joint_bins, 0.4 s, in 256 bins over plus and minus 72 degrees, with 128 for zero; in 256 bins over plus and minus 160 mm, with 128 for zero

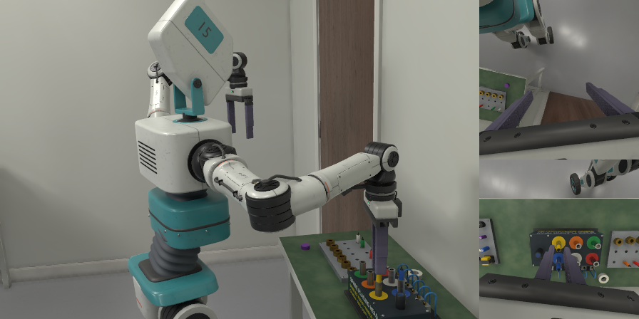R joints 101 101 -92 110 -89 99 -141, 308 -523 143, 0 0 -100, 50 87 0, 22. L joints -21 132 50 108 134 -94 46, 360 255 343, 0 0 -100, 0 100 0, 128. Torso joints 390. Base. Camera -417 -1294 652, 43 87 -23, 89 -45 -5

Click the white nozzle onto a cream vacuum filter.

126 114 131 131 132 128 146 44 128 128 128 128 128 128 128 255 128 128 128 128
